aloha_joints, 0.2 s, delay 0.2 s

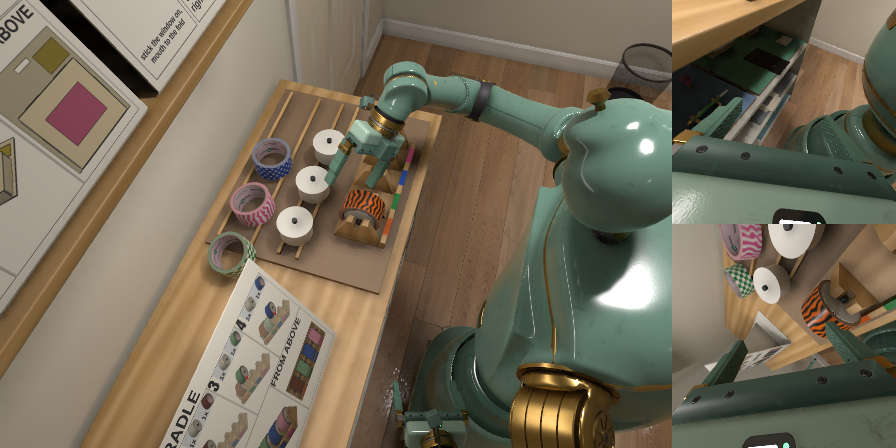R joints 62 40 -35 120 -137 107 67, 484 -123 1042, 28 55 -79, -53 -59 -60, 110. L joints -35 65 -23 131 112 -12 88, 218 160 796, 35 -81 -47, -93 -37 -4, 110. Torso joints 295. Camera 306 414 1823, 19 -47 -86, -94 -35 -1
[-0.607, 1.140, -0.402, 2.295, 1.949, -0.210, 1.538, 1.00, 1.074, 0.704, -0.618, 2.098, -2.397, 1.874, 1.161, 1.00, 0.295]

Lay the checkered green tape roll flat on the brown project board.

[-0.608, 1.140, -0.400, 2.295, 1.950, -0.211, 1.538, 1.00, 1.217, 0.587, -0.800, 1.925, -2.463, 1.794, 0.908, 1.00, 0.295]
